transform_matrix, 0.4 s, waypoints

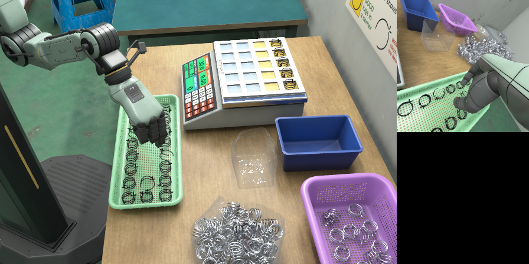R -9 -525 104, 0 0 -100, -41 -91 0, 21, tips 20 28 149, 20 84 150, 8 53 90, -13 48 79. Base. Camera -580 -956 822, 62 33 -71, 43 -90 -4
matrix: 0.912 -0.411 0.005 -0.009 -0.411 -0.912 -0.005 -0.525 0.006 0.002 -1.000 0.104; gripper: 0.021; thumb: 0.020 0.028 0.149; index: 0.020 0.084 0.150; middle: 0.008 0.053 0.090; ring: -0.013 0.048 0.079
base: 0.000 0.000 0.000

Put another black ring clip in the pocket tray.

matrix: 0.888 -0.460 0.001 -0.058 -0.460 -0.888 -0.002 -0.483 0.002 0.001 -1.000 0.058; index: 0.020 0.083 0.150; middle: 0.007 0.053 0.090
